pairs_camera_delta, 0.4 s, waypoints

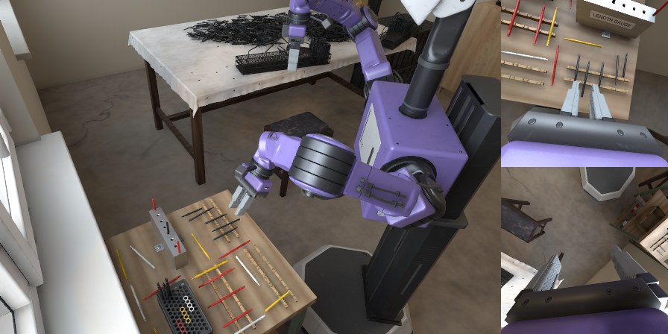R 141 -349 1106, -5 76 65, -16 64 -75, 94. L -37 116 958, -48 81 34, -57 -58 58, 22. Camera 789, 4 -76 -65

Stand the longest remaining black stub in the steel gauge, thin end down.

R: position x=+0 y=+0 z=+0 | L: position x=+0 y=+11 z=+12 rotation rx=-1.2 ry=+3.0 rz=+0.6
